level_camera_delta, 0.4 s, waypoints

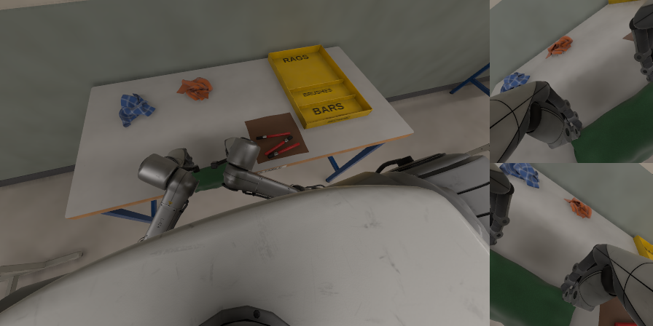R -53 600 309, -4 100 -6, -24 5 97, 0, tips 18 45 134, 26 55 135, 7 53 135, -11 44 66. L -221 602 268, 7 100 -4, 24 -5 -97, 0, tips 18 -44 134, 26 -55 135, 7 -54 134, -11 -44 66. Base. Camera 1463, 0 90 44, 100 0 0

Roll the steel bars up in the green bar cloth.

R517491499507499495500t500502499i499498499m500500500r500501498 L489490491504500508500t500497499i499502499m500501499r500499499
